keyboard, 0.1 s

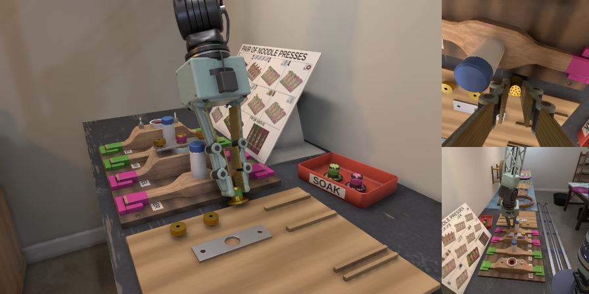R 15 296 551, 17 91 -37, 85 5 52, 22. Camera 329, -1 37 93, 100 3 0

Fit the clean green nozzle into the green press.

> a1 r17 w1 e1 x8
